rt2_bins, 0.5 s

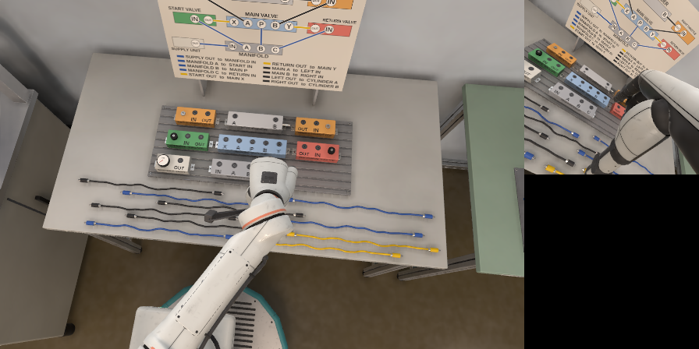R 497 -162 276, 0 0 -100, 100 0 0, 97, tips 21 -16 175, 22 143 178, 9 62 106, -14 57 94, -30 55 85. Base. Camera 220 -192 1230, 32 3 -95, 9 -100 0

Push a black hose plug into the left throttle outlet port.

0 123 145 120 136 133 117 93 128 136 129 128 117 130 128 128 128 128 128 128 128 128 128 128 128 128
